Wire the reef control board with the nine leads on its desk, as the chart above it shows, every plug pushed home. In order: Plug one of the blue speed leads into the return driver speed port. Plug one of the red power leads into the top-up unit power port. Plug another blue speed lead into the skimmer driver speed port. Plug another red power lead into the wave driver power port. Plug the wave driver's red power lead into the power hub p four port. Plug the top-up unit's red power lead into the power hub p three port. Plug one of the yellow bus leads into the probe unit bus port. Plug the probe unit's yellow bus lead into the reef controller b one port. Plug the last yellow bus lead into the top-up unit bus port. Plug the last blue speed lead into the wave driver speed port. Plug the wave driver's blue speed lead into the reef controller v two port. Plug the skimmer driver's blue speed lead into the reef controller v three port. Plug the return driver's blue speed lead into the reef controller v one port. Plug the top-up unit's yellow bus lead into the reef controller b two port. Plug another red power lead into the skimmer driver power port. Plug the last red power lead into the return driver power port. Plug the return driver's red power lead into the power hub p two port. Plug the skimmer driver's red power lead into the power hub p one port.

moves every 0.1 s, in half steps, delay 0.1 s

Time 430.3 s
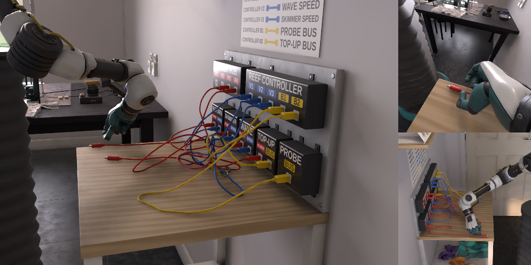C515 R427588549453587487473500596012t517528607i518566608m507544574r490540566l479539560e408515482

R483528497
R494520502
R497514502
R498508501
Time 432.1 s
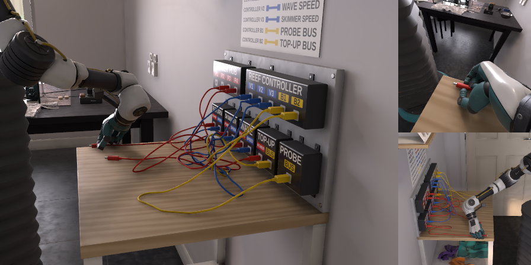C515 R424594549453588487474500597003t518533607i518559608m507544574r490540566l479539560e403520482

Rt501509494i502491494m500500497r500500497l500500497
Rt501514492i503485492
Rm500500497r500500497l501500497
R500494500m500500497r500500497
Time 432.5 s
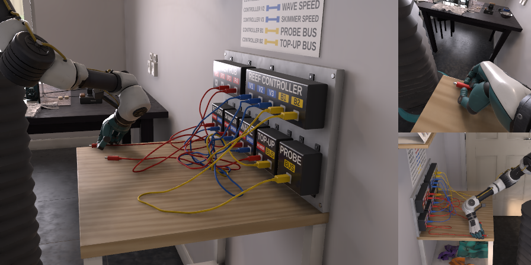C515 R424595549453588487474500597000t518535605i519557606m507544572r490540563l479539557e403520482

R500486500m500500497r500500497l501500498
R501474502t501512494i503488494m500500497r500500497l500500498
R502464503t500508496i501492496m500500497l500500498
R506456505t500505497i501494497m500500497r500501497l500500498
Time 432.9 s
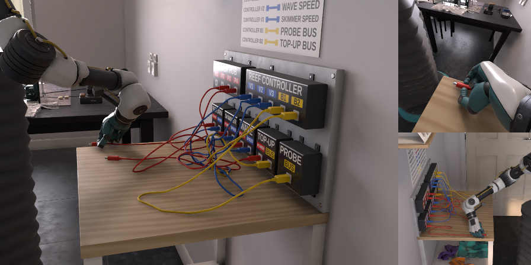C515 R424592548453588487474500597000t518535605i518557607m507544568r491540560l479539555e404518481

R511448505m500500497l500501498
R511452505m500500497
R506470505m500501498r499501499l500501499
hold
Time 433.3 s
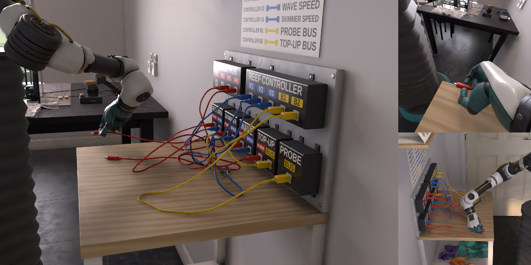C515 R426583549454588487474500597001t518535606i519557607m507544564r491541557l479540552e409510478

hold
Rr500502499l500501499
R500496503498502501500
R505490511497508502500
R512480523494518502500
